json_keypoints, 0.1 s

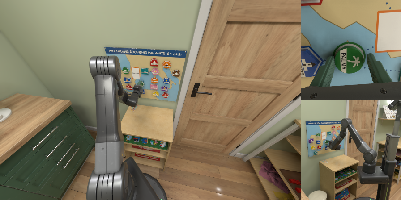R 558 -495 263, 63 -78 5, 0 6 100, 56. Base. Head -40 40. Camera -103 -57 742, 59 -49 -64, -64 -77 0
{"arm": {"points": [482.8, -401.5, 256.5, 558.3, -497.0, 225.0, 558.1, -492.2, 300.4]}, "base": [0.0, 0.0, 0.000], "head": [-0.699, 0.694]}

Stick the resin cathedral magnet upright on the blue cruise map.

{"arm": {"points": [483.9, -402.4, 260.0, 558.8, -497.4, 221.0, 559.9, -494.1, 304.4]}, "base": [-0.1, -0.1, 0.000]}
